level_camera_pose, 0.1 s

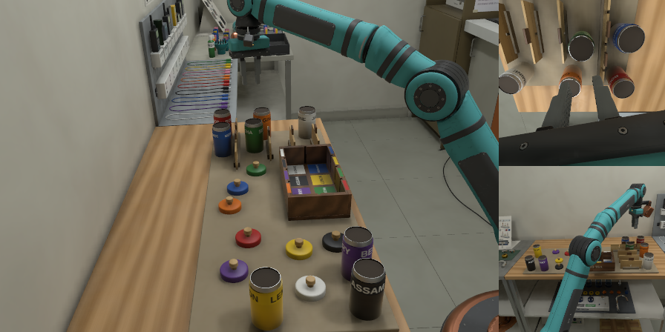R -15 389 1277, 1 100 0, -97 0 -23, 28. Camera 1466, -2 47 88, 100 5 0
R496597569501600500403500477028

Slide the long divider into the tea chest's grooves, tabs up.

R485611572500600499400500494028
